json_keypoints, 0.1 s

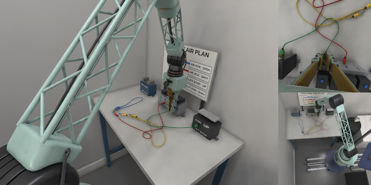R 367 -721 906, 0 -1 -100, 100 -1 0, 13. Camera -235 -85 1485, 74 -47 -48, -54 -84 0
{"arm": {"points": [367.1, -719.1, 1025.9, 351.0, -720.6, 905.9, 383.6, -720.8, 905.9]}}

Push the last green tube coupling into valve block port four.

{"arm": {"points": [367.1, -727.3, 1025.9, 353.5, -729.9, 905.9, 381.2, -730.2, 905.9]}}
